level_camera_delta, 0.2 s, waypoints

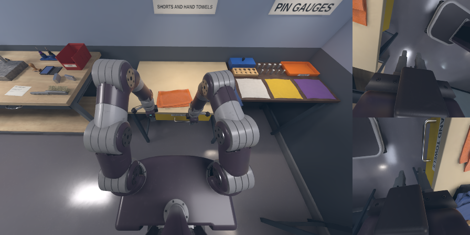R 108 748 437, -3 99 14, -12 -14 98, 36. L -158 673 418, 0 100 1, 21 1 -98, 24. Base. Head 0 58. Camera 1592, 0 85 53, 100 0 0

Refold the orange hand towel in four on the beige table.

R509473494493498498500 L511508496500511500500 B501500500 E503500
